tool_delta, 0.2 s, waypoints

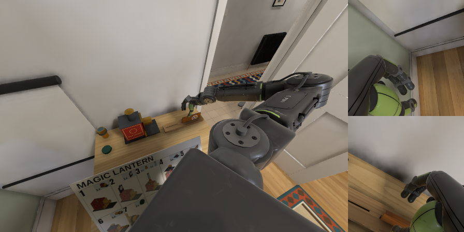R 78 521 507, -18 98 -9, -39 2 92, 48, tips 15 15 124, 24 78 125, 6 78 125, -10 40 66, -21 39 60. L -594 429 -180, 13 98 -11, 72 -17 -67, 13, tips 15 -33 124, 24 -61 125, 6 -60 125, -10 -40 66, -22 -39 60. Base. Head -52 47. Camera 1414, 0 74 67, 100 0 0

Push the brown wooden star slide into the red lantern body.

R499500521500499500491t500504500i500495500m500495500r499500500l500500500 L500500500500500500501t500500500i500499500m500500500r500500500l500500500 B500500500
